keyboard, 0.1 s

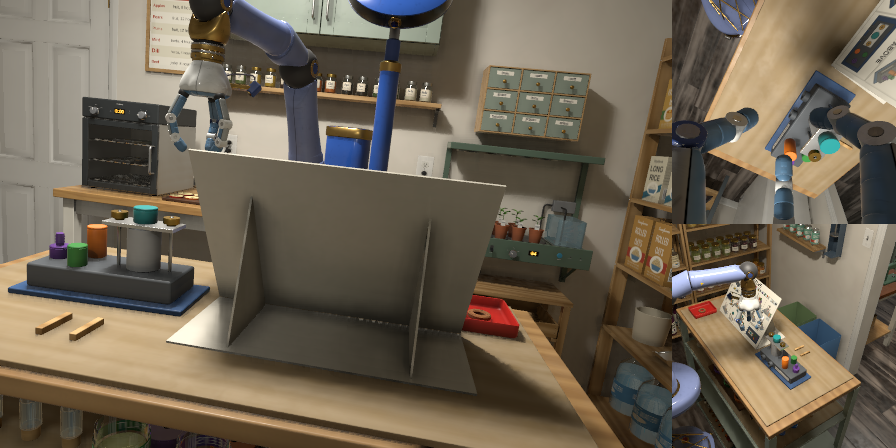R -245 44 887, -1 100 1, -10 1 -99, 54, tips 0 -35 146, 30 17 146, -31 18 147. Base. Camera 313, 2 18 98, 99 -11 0

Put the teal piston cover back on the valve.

esc
